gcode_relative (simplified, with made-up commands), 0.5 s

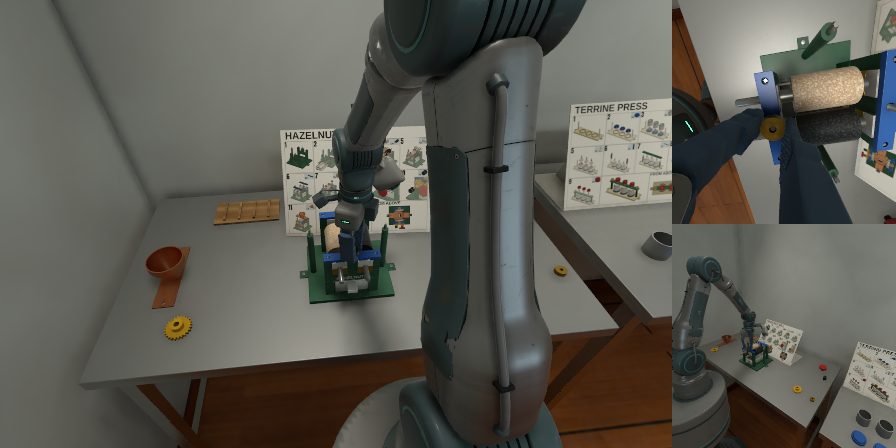R 458 67 154, 0 1 -100, 90 -43 0, 27. Base. Camera -79 147 713, 74 -6 -67, -9 -100 -2

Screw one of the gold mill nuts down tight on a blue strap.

G91 G1 X-6.6 Y-5.2 Z0.8 A-0.3 B-0.3 C-38.3 S0.0
